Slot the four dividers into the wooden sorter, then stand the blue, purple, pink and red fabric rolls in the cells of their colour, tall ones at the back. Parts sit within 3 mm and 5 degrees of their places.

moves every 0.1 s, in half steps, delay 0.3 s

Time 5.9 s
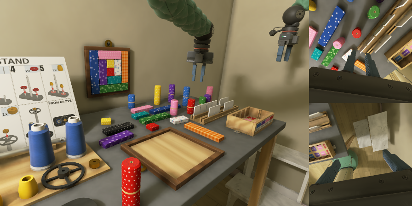C517 R668510493500600500576500565110e750358483 L554537459499600500589501455025e499461348

L544556504500534500500e532528534
L529556502502522500500e529530526
R499496496 L513544501502510500500
L503528497
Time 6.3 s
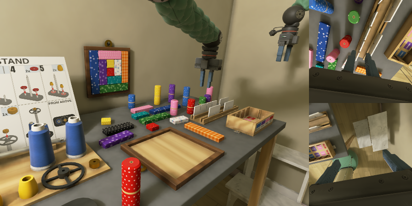C517 R668510493500600500576500565110e750358483 L565546461499600500573500431025e504464354

hold
hold
hold
hold
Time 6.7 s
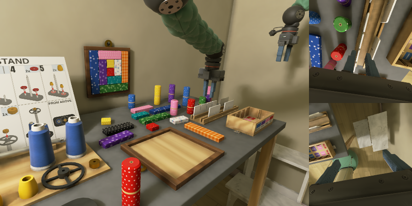C517 R668510493500600500576500565110e750358483 L567555462500600500567500426025e506467355

hold
L499496496
L499494496
L499494496
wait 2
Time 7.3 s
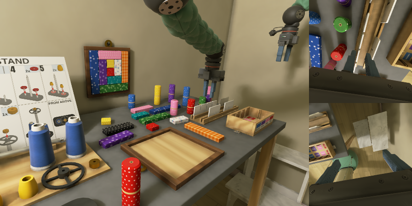C517 R668510493500600500576500565110e750358483 L567554461500600500567501426025e506467355

hold
L498514498
L496534501500502500500
L498550500
L500556500
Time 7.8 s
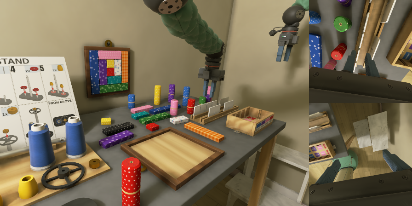C517 R668510493500600500576500565110e750358483 L567554461500600500567501426025e506467355

L502548498
L500532498
L499514496
L499504496
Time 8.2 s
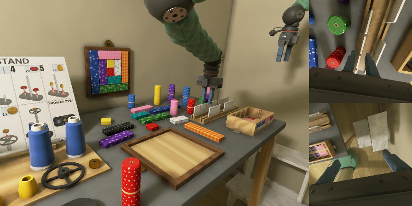C517 R668510493500600500576500565110e750358483 L567567462500600500567500425025e509473355

hold
L500496498500500500476
hold
hold
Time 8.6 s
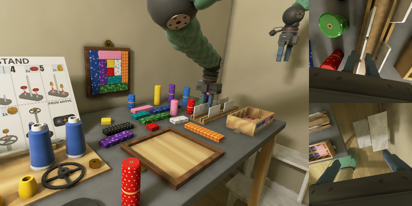C517 R668510493500600500576500565110e750358483 L567569462500600500567500425025e510474355

hold
L502494498
L501478496e500488508
L501454496
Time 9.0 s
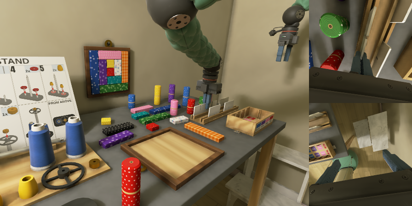C517 R668510493500600500576500565110e750358483 L567569462500600500567500425004e510474355

L505426495
L516410488
L540418477
L567444460e501488512
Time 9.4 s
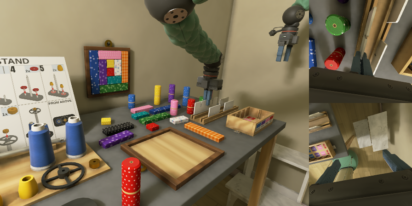C517 R668510493500600500576500565110e750358483 L567560462499600500567501425004e507470355

L585470450e509502514
L591492449e518518514
L594504446e524528515
L593504448e526528517
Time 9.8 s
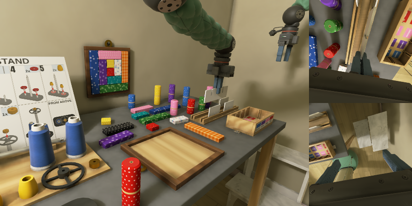C517 R668510493500600500576500565110e750358483 L580548455499600501567501425004e506466356

L592506446500502498500e529530518
L587510448e531530520
L567512460
L543512474
